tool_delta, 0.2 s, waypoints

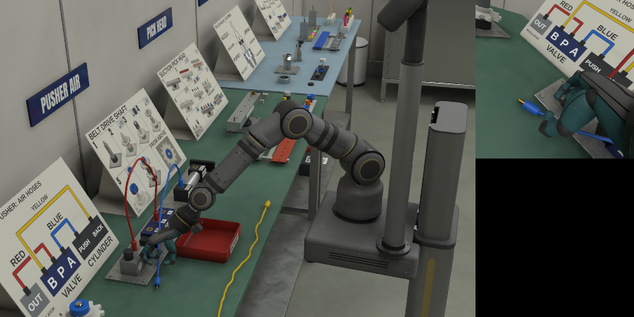R -228 1018 1428, -9 95 -31, -99 -10 -3, 15, tips 14 20 90, 14 59 92, 5 37 62. Camera 1058, -1 44 90, 100 2 0

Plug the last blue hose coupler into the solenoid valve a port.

R499500505500499500500t500500500i500501500m500500500
